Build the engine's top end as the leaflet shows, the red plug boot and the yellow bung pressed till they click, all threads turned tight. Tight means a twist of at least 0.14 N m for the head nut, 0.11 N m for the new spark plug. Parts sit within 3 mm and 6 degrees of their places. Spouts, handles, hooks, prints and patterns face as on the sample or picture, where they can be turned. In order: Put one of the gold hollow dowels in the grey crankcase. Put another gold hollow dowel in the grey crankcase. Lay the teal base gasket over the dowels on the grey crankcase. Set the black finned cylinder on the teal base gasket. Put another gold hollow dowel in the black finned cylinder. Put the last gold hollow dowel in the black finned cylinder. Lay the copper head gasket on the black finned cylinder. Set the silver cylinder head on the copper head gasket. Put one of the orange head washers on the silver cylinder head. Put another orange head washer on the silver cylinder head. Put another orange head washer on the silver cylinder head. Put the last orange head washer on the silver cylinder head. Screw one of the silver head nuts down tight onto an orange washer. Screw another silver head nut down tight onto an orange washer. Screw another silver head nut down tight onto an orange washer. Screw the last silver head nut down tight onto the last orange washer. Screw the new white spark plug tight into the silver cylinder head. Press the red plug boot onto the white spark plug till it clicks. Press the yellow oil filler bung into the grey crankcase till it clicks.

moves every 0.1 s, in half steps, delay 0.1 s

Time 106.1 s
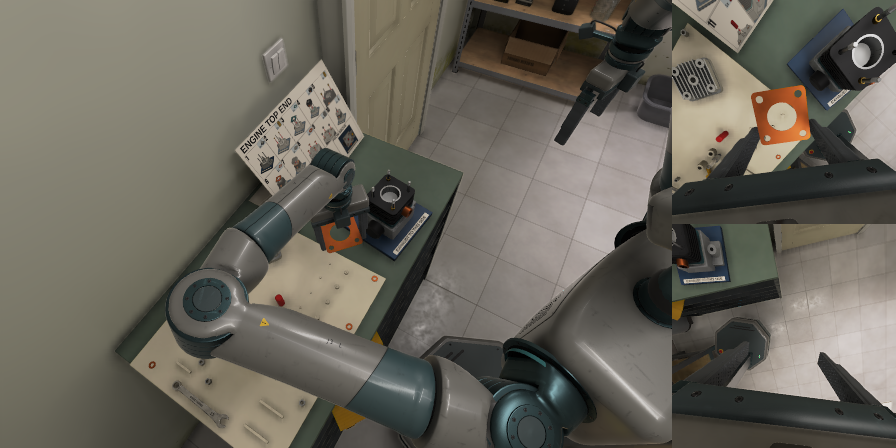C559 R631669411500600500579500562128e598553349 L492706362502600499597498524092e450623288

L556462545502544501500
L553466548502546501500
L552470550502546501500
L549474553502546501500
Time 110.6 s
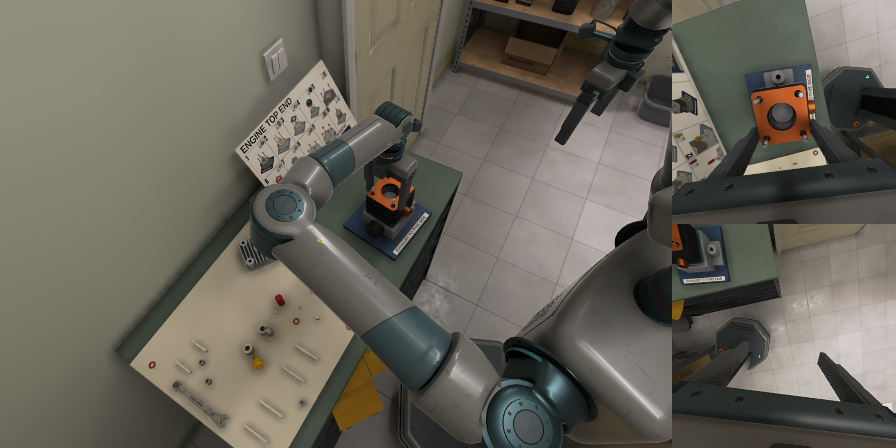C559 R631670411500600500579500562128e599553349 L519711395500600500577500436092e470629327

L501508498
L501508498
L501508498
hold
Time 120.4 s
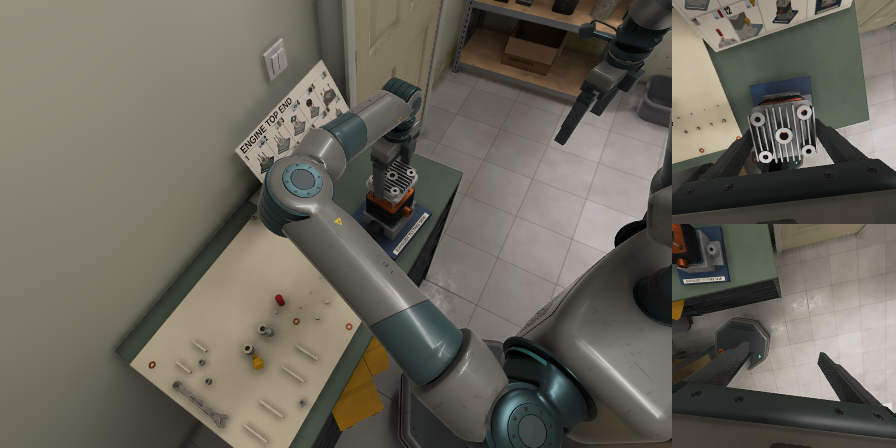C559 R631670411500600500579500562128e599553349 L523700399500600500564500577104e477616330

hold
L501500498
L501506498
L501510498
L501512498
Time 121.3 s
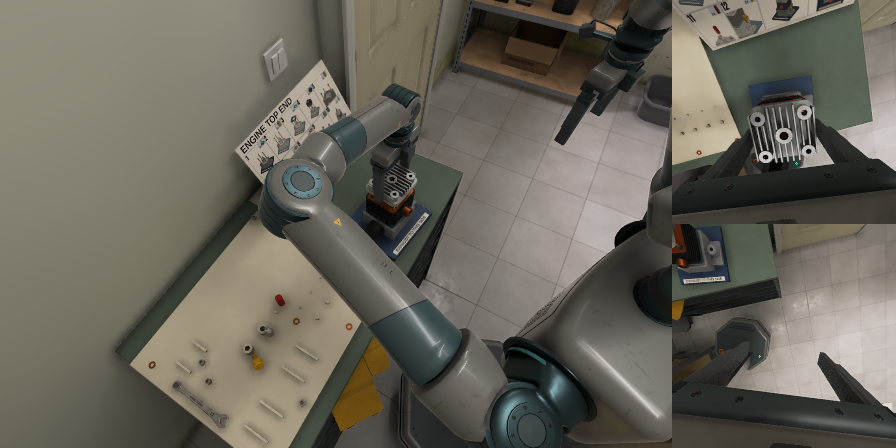C559 R631670411500600500579500562128e599553349 L523704399500600500564500577104e477618330

hold
hold
L499506497
L499516497
L499526497
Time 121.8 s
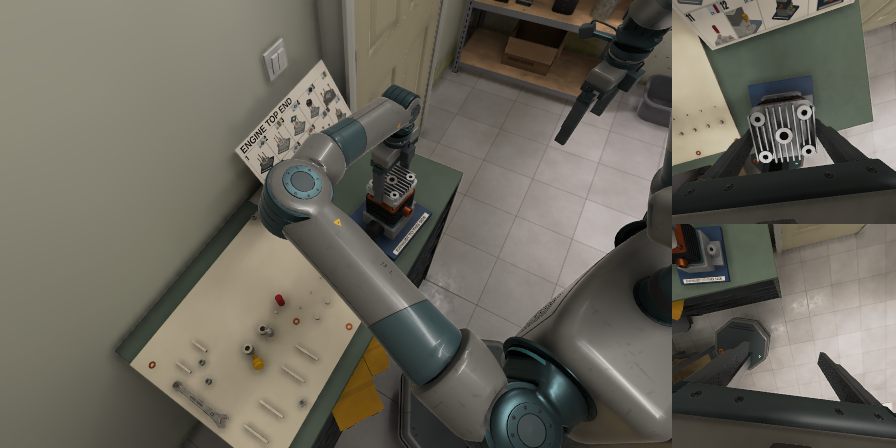C559 R631670411500600500579500562128e599553349 L523704399500600500564500577104e477619330

L501524498
L502516496
hold
hold
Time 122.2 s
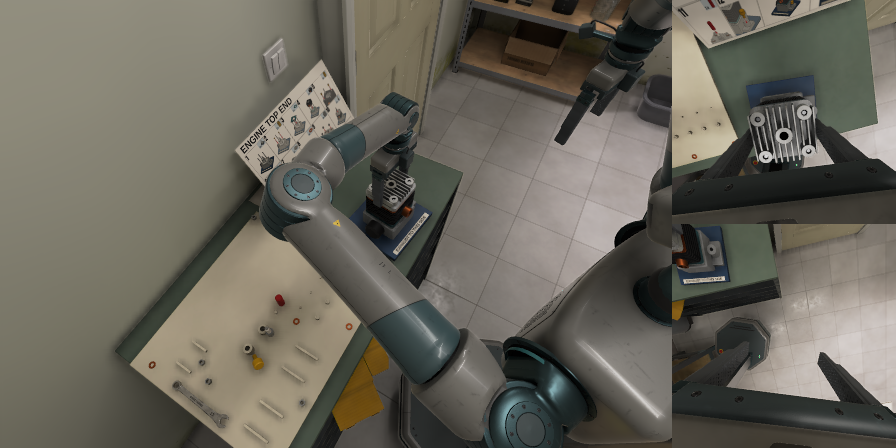C559 R631670411500600500579500562128e599553349 L523709399500600500564500577104e477622331

hold
L501498498
L501502498
L501508498
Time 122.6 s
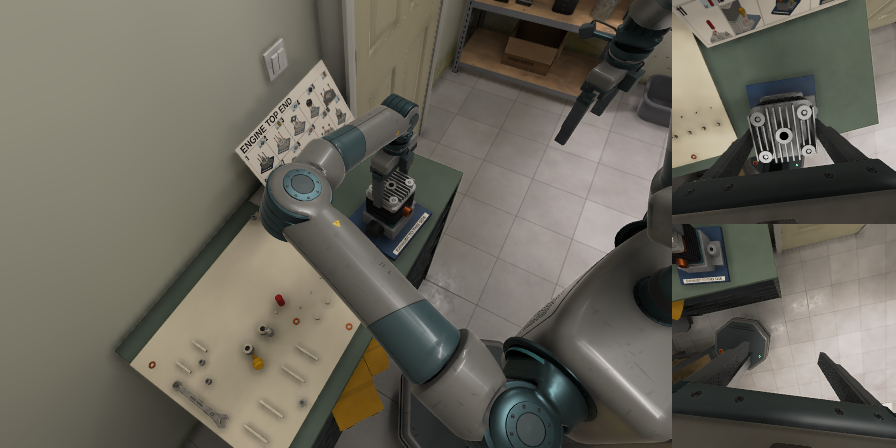C559 R631670411500600500579500562128e599553349 L523710399500600500564500577104e476622331

L501510498
L501510498
L501510498
hold
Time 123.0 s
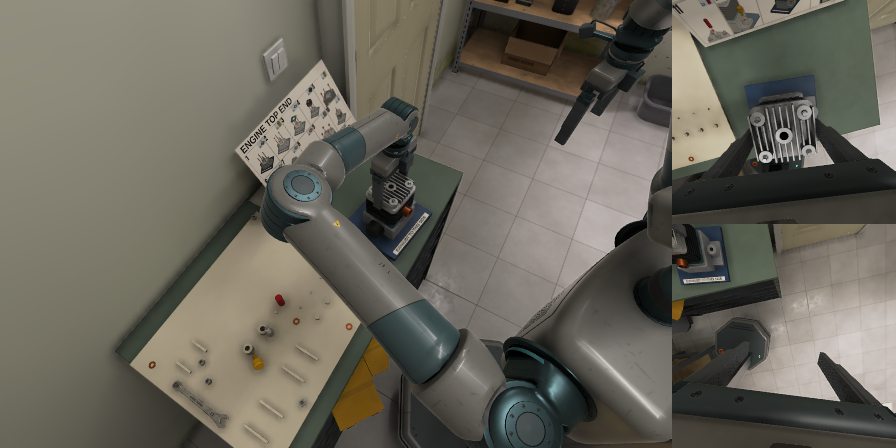C559 R631669411500600500579500562128e599553349 L523712399500600500564500577104e476623332

hold
L500500496
L500498496
L500496496
hold
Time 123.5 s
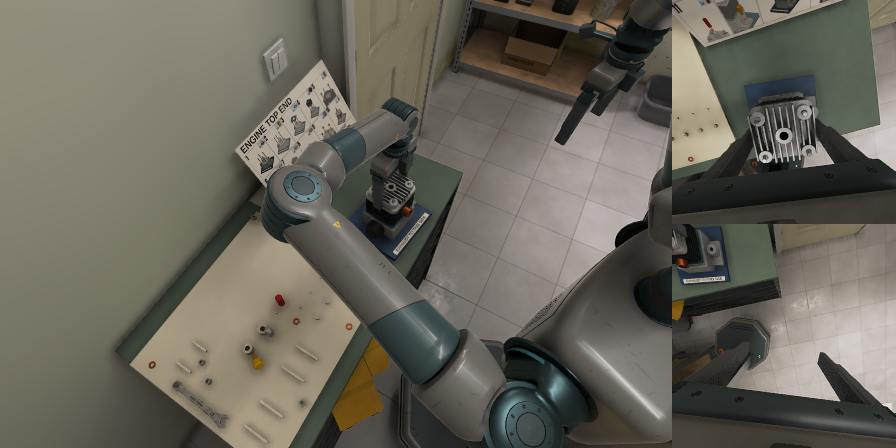C559 R631670411500600500579500562128e599553349 L523712399500600500564500577104e476623331

hold
L502498496500500500514
hold
hold
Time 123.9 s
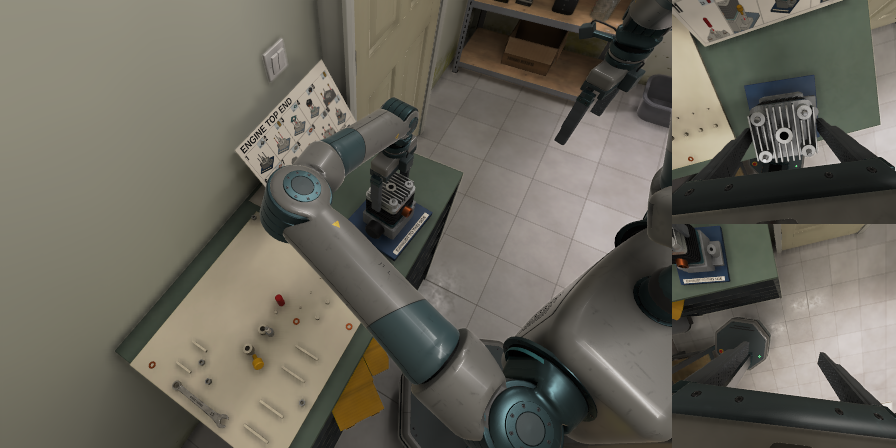C559 R631670411500600500579500562128e599553349 L523712399500600500564500577118e476623331

hold
L501490498
L501474498
L501458498
L499450497
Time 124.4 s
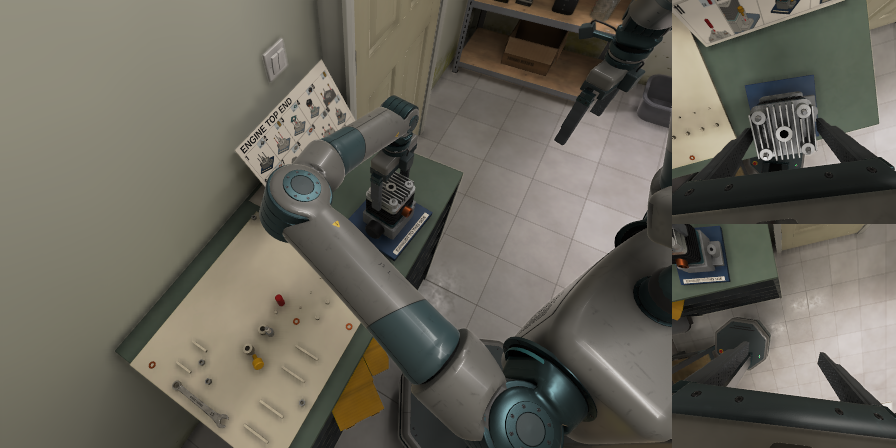C559 R631670411500600500579500562128e599553349 L523709399500600500564500577118e476622331

L499458497
hold
L501490498
hold
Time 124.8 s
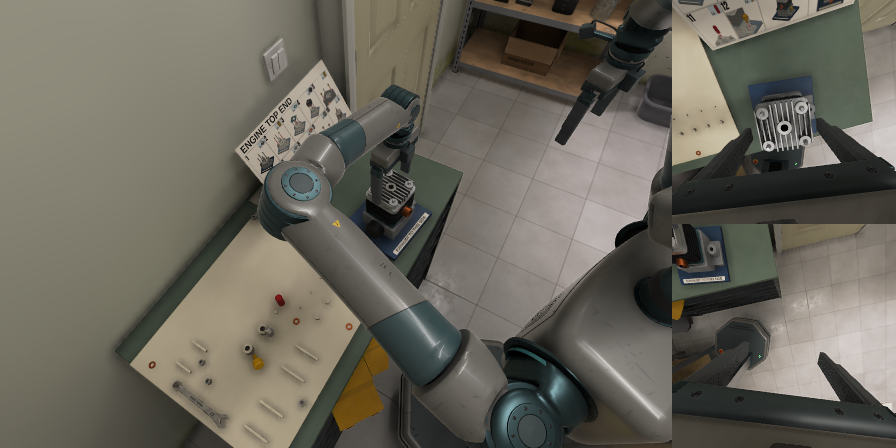C559 R631670411500600500579500562128e599553349 L523704399500600500564500577118e476619330

hold
hold
L500482496500500500460
L494468493500500500460
L477452479500500500460
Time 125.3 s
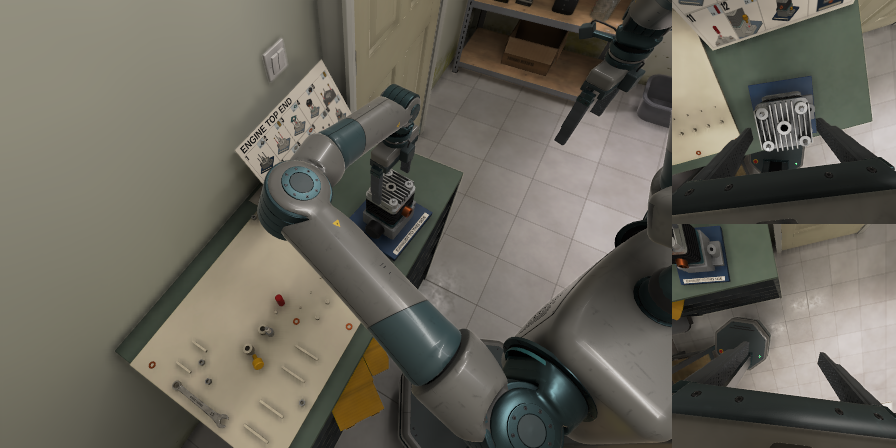C559 R631670411500600500579500562128e599553349 L523702399500600500564500577091e476618329

L460452458500500500460
L447468437500502500463e454478437
L443494422
L454528409
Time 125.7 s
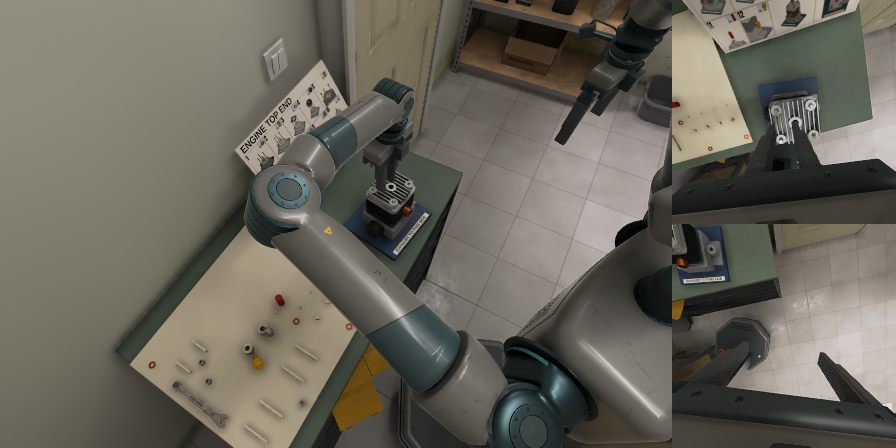C559 R631670411500600500579500562128e599553349 L518696394500600500564500577030e472614323

L468554400
L484572396
L493582398
L500586403
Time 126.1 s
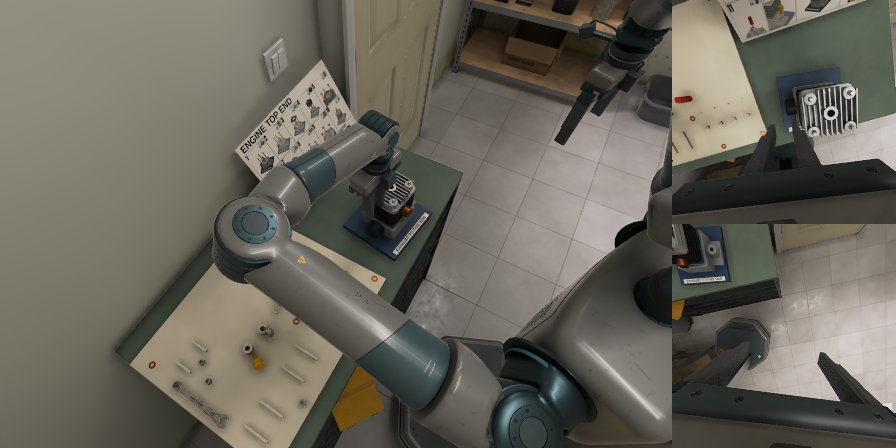C559 R631669411500600500579500562128e599553349 L511703377500600501565499576030e462616310

L502586409
L504584418500502500500e474542471
L504584427e480542480
L505582441
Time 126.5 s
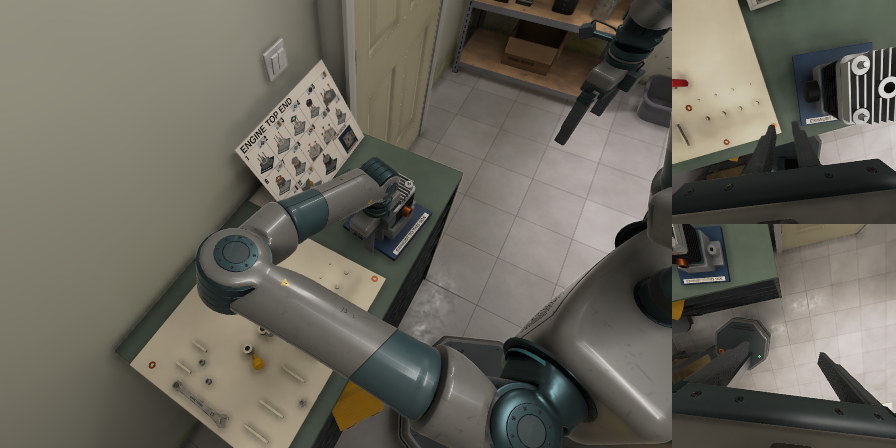C559 R631669411500600500579500562128e599553349 L510719361500600501565500576030e455624303

L504580453
L501574468
L501570478
L501560487
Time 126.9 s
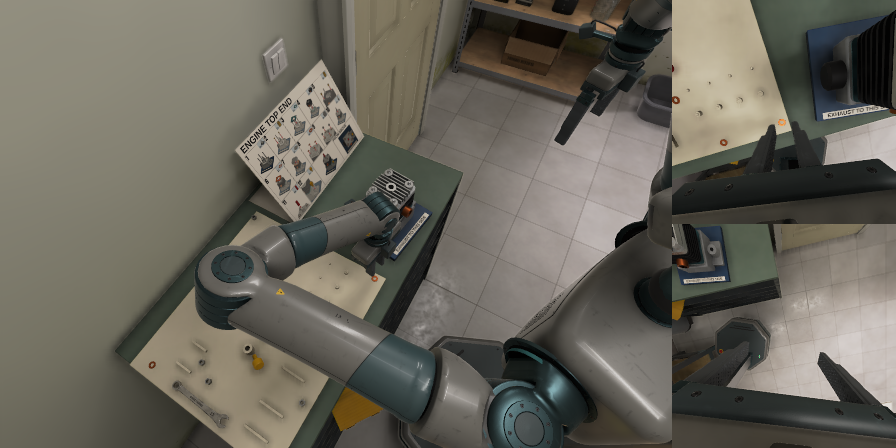C559 R631669411500600500579500562128e599553349 L511733353500600501565499576030e452632301

L503546493
L503526497
L503512499
hold
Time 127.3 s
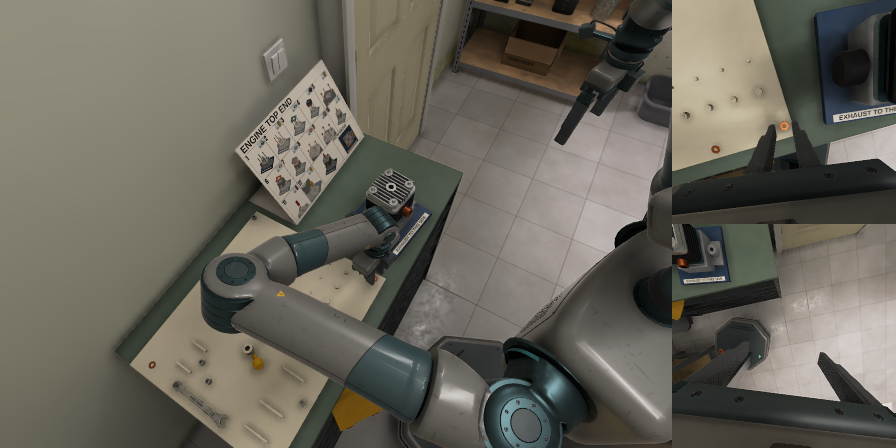C559 R631669411500600500579500562128e599553349 L511742351500600500565500576030e452639302

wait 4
L502498501
hold
hold
hold
L503508499
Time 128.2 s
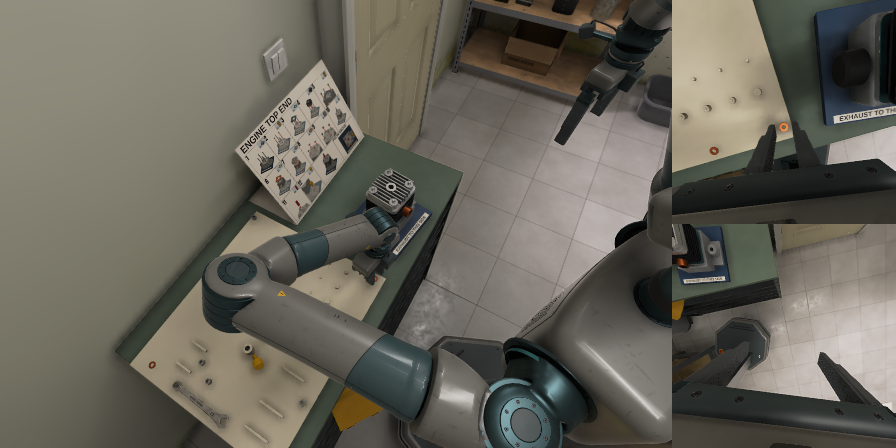C559 R631669411500600500579500562128e599553349 L511743351500600500565500576030e452639302

L501516498e505510509
L501522498e503510508
L501518498e505510509
Le501510503
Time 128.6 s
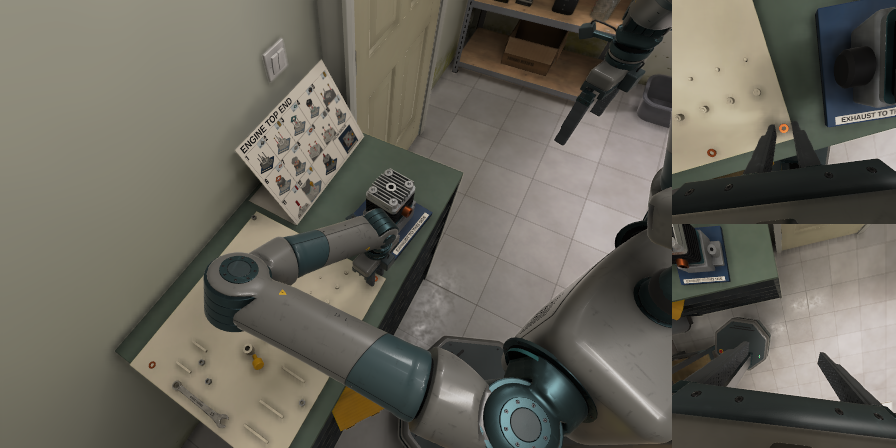C559 R631669411500600500579500562128e598553349 L511745351500600500565500576030e452640303

hold
hold
L502504496500500500470
hold
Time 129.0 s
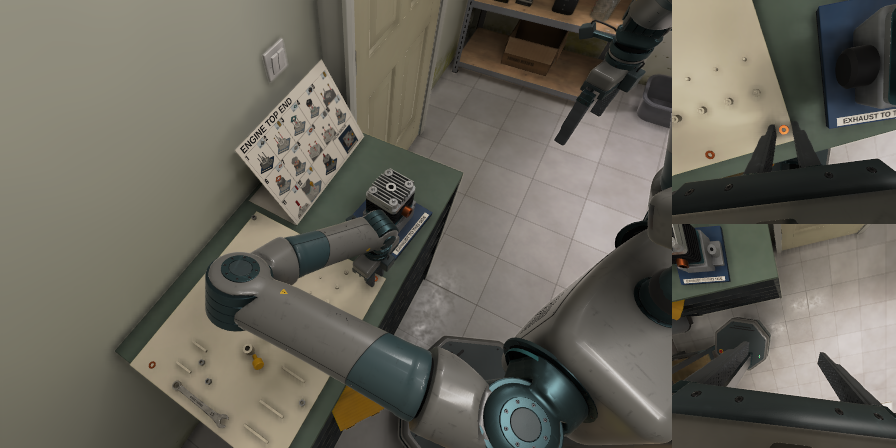C559 R631669411500600500579500562128e598553349 L511746351500600500565500576023e452641303

hold
L503504499
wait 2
L503486499
L504466502
L507428510
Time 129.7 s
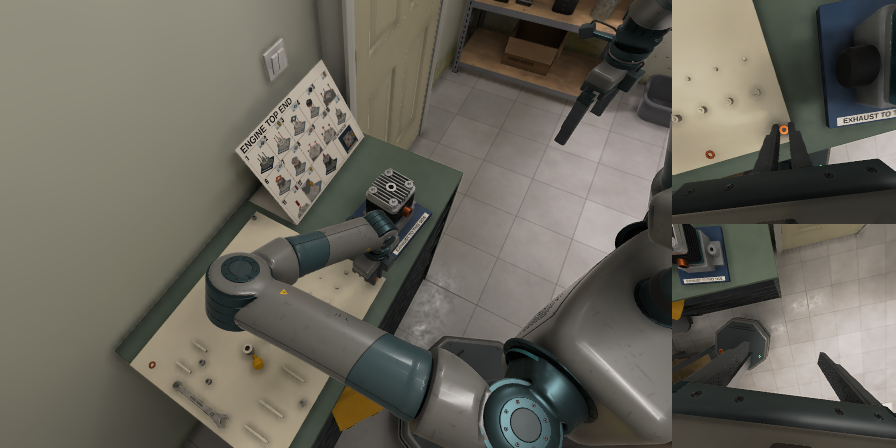C559 R631670411500600500579500562128e598553349 L511746351500600500565500576016e452641303

L511398520e509432500
L515378535e518416508
L519374546e526416516
L524378559e532426526
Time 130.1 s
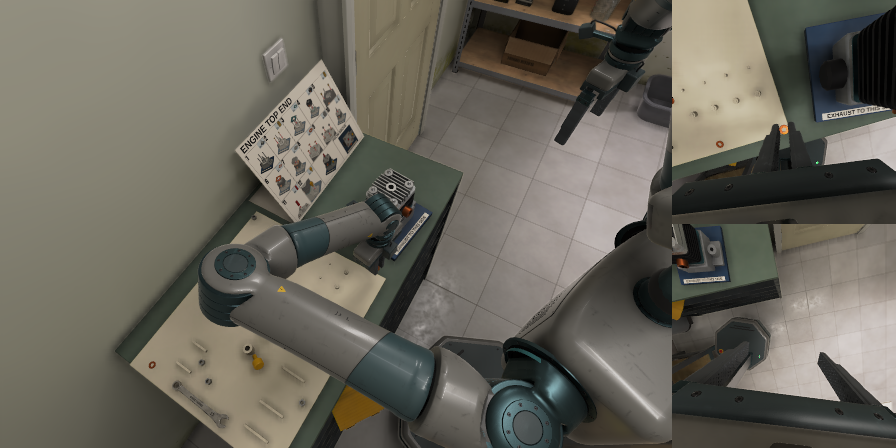C559 R631669411500600500579500562128e599553349 L512731354500600501565500576016e454631303

L529384568e537436534
L532394580e545444547
L535404588
L534416594
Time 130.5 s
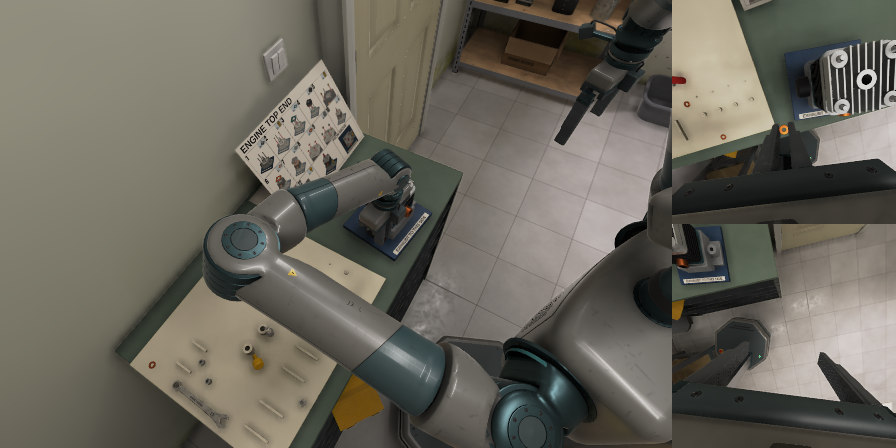C559 R631669411500600500579500562128e598554349 L516711366500600500565500576016e460618308

L537428593
L532452580
L525476562
L514506537
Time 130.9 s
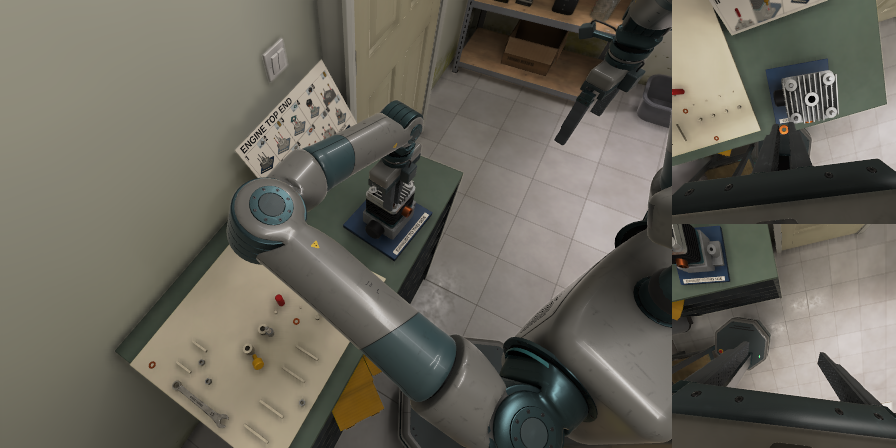C559 R631670411500600500579500562128e598553349 L523697384500600500565500576016e471612320

L506522516
L501522503
L501512498
hold
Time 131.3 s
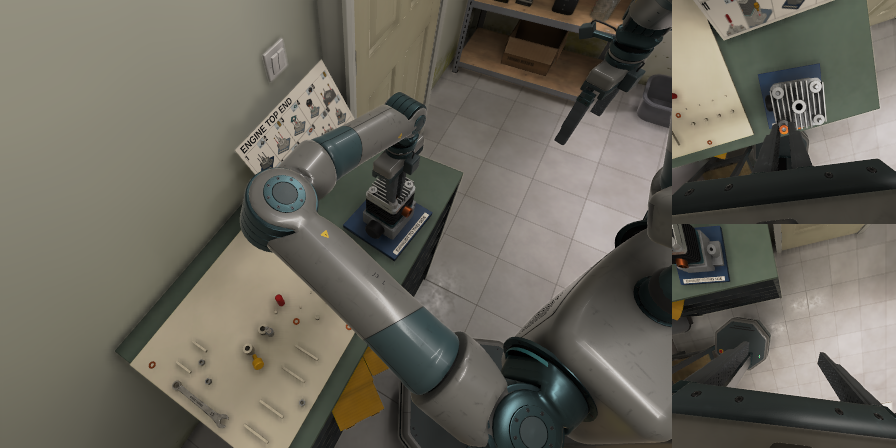C559 R631670411500600500579500562128e599553349 L524700387500600500565500576016e472614323

hold
hold
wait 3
L500498496
hold
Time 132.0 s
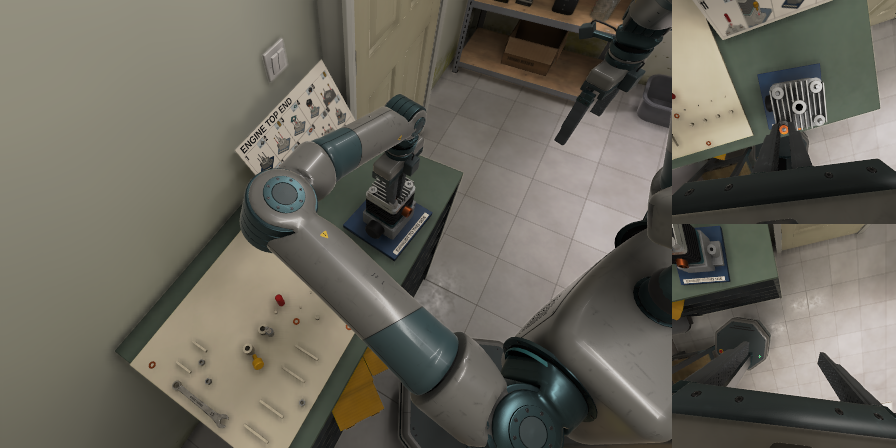C559 R631670411500600500579500562128e599553349 L524700387500600500565500576016e472615323

hold
hold
L501504498
L501512498
L502516496
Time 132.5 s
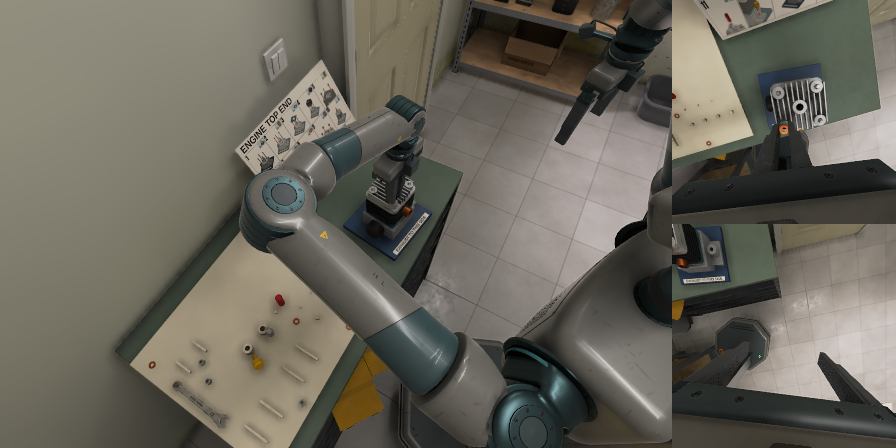C559 R631670411500600500579500562128e599553349 L524701387500600500565500576016e472615323

L502516496
hold
L501504498
hold
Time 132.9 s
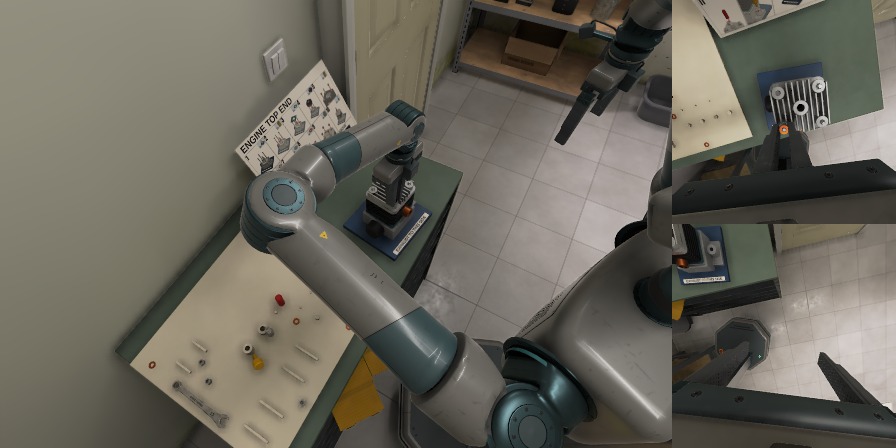C559 R631670411500600500579500562128e599553349 L524703387500600500565500576016e471616323

hold
L501502498
L501504498
L501508498
L501506498
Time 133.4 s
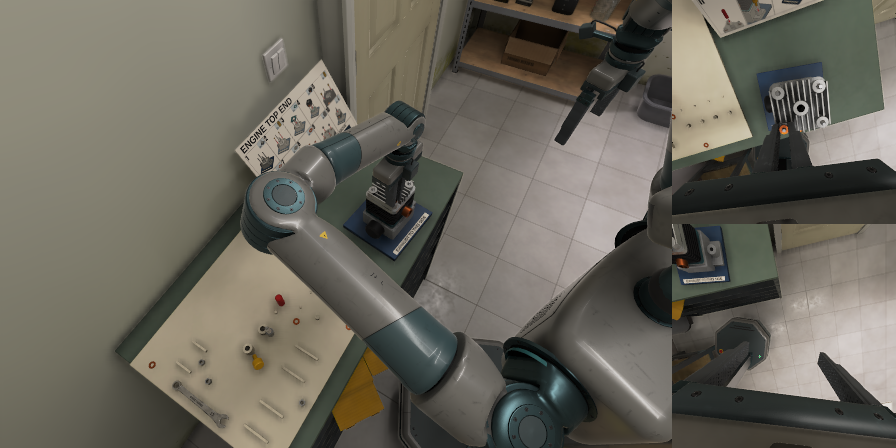C559 R631670411500600500579500562128e599553349 L524704387500600500565500576016e471617323

L501504498
hold
hold
L501500498500500500513
hold
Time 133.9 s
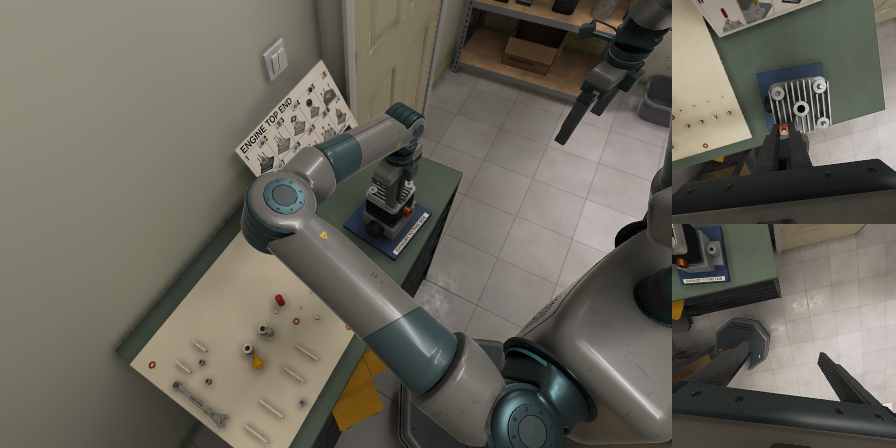C559 R631670411500600500579500562128e599553349 L524705387500600500565500576016e471617324

hold
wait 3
L502486496
L500468496
L492442488
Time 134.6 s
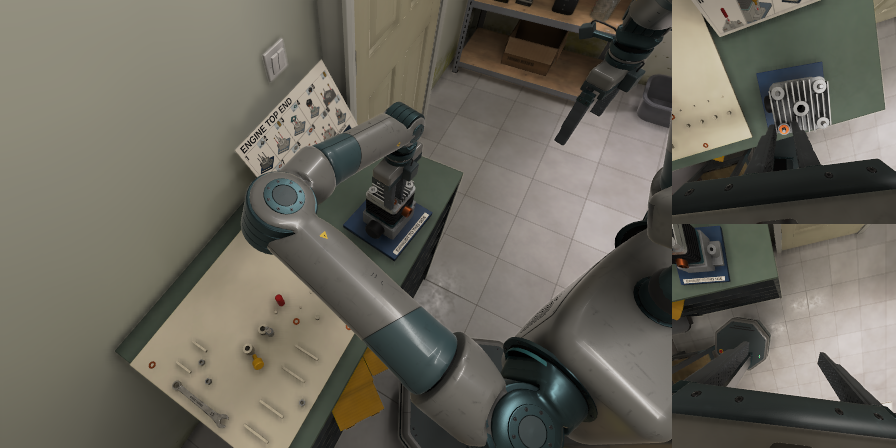C559 R631670411500600500579500562128e599553349 L524704387500600500565500576029e471617324

L479428478e491460467
L460440458e472466446
L441466440
L426502425
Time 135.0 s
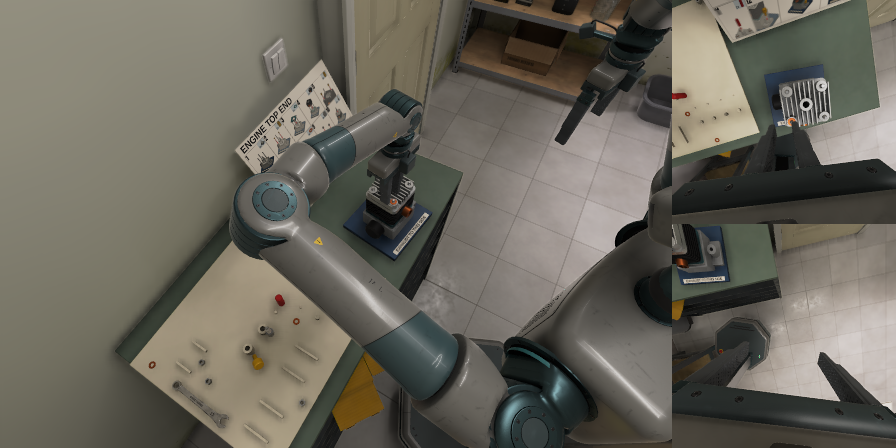C559 R631670411500600500579500562128e599553349 L520694383500600500565500576029e469611318

L418528419
L417546416
L419554417
L421558418e446540410
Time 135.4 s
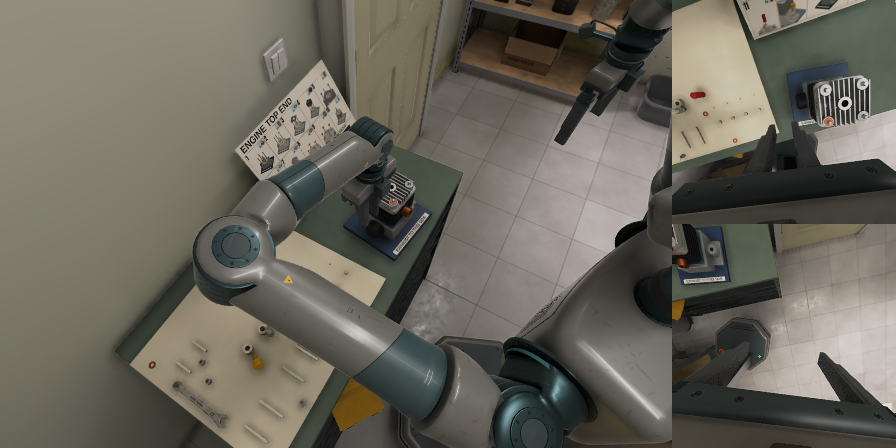C559 R631669411500600500579500562128e599553349 L505699369500600501565500576029e459613303

L423558419e453540410
L421558418e457540406
L420558420e462544406
L420558420e467544404
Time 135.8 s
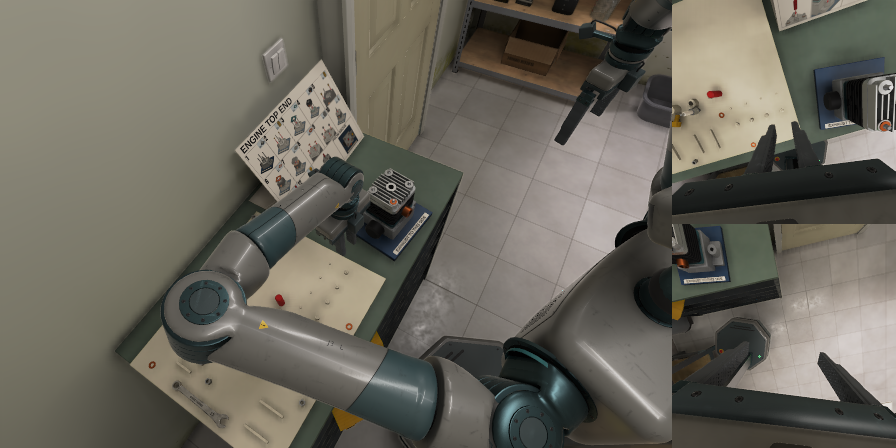C559 R631669411500600500579500562128e599553349 L489711353500600501565500576029e448622282

L420558420e471546404
L421558418e477546402
L423558419e482546404
L425558422e487542406
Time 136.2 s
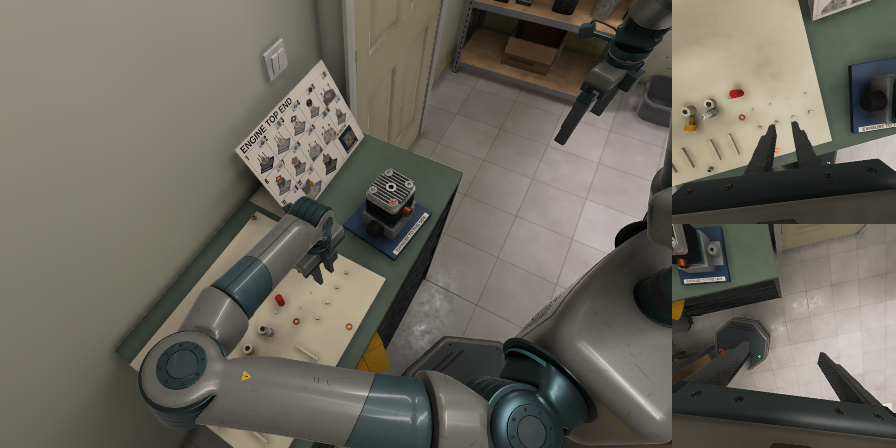C559 R631669411500600500579500562128e599553349 L475721339500600500565500576029e443630264

L428556426e493538413
L434556433
L440556440
L452556450
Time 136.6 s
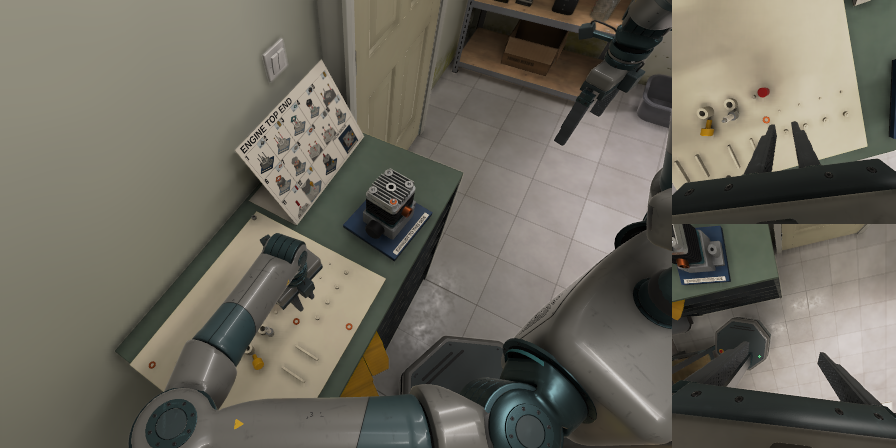C559 R631669411500600500579500562128e598553349 L464730328500600500565499576029e442635252

L464556464
L479552478
L492542490
L499526497
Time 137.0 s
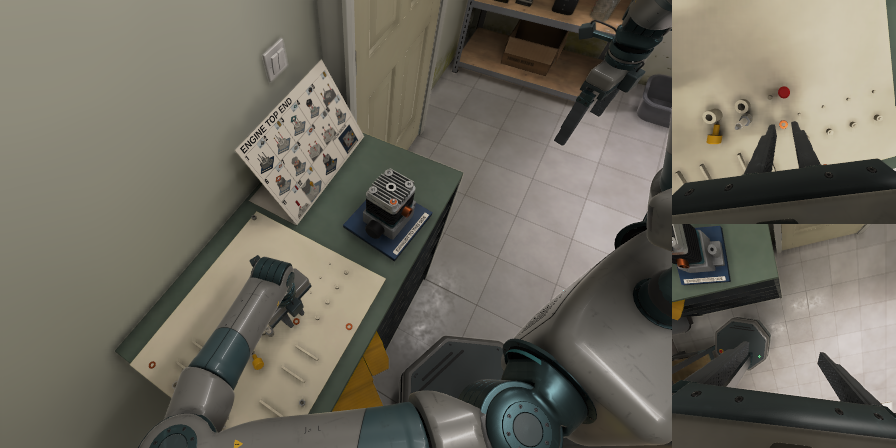C559 R631669411500600500579500562128e599554349 L457740322500600500565500576029e442641244

hold
hold
hold
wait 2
L504496500
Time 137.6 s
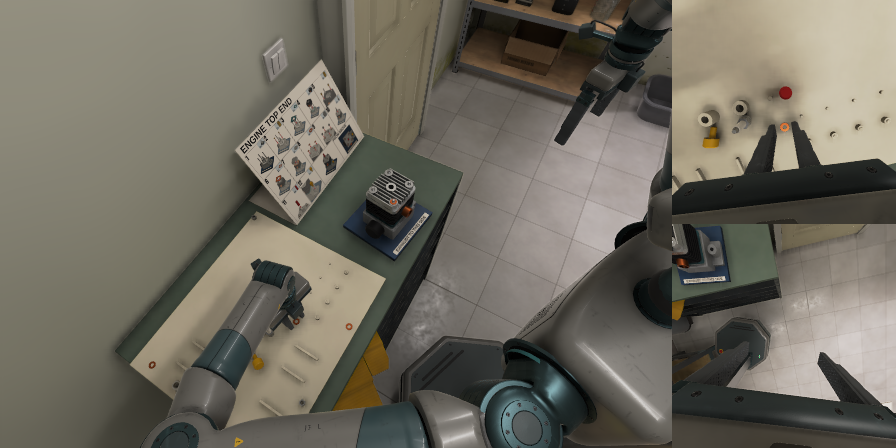C559 R631669411500600500579500562128e598554349 L457743322500600500565500576029e442643245

L504496502
hold
L504496502
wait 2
L503508499
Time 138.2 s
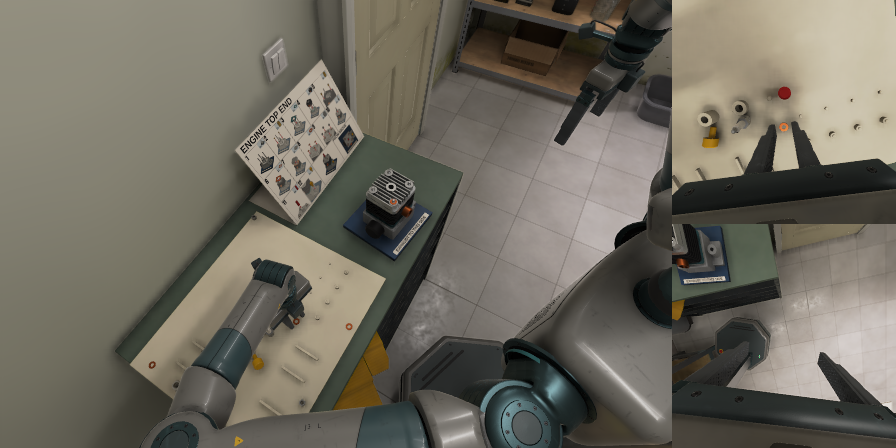C559 R631669411500600500579500562128e598554349 L457743322500600500565500576029e442643245

L503516497
L503522497
L503518499e499502508
hold
